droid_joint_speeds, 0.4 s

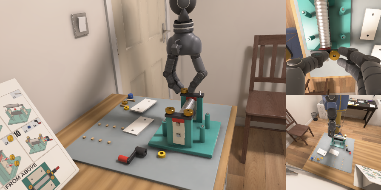R joints 125 22 -137 115 -49 17 -154, 687 -112 148, -1 0 -100, 87 -50 -1, 20, tips 0 -22 176, 15 20 178, -15 20 178. Torso joints 717. Camera 778 612 429, 7 -92 -38, -100 -4 -8

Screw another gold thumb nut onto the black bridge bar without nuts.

[-0.17, 0.14, 0.27, -0.02, -0.28, -0.07, 0.38, 0.98, 0.000, 0.011, -0.003, 0.000, -0.004, -0.002, 0.000, -0.006, -0.004, -0.002]
